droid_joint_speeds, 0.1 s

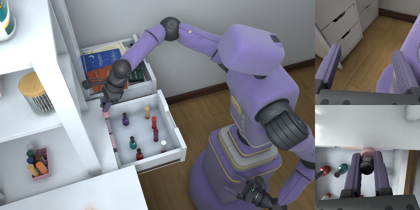R joints -51 142 51 77 102 -47 -153, 555 -197 802, 49 8 -87, 15 -99 0, 15. L joints -33 9 21 89 112 -77 37, 154 143 556, 54 -81 -22, -84 -50 -24, 68. Torso joints 158. Camera 557 444 1610, -19 -58 -80, -95 32 -1

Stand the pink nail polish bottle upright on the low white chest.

[0.14, -0.04, 0.06, 0.05, 0.01, -0.13, 0.00, 1.00, 0.03, 0.01, -0.02, -0.06, 0.03, -0.01, -0.07, 0.00, -0.047]
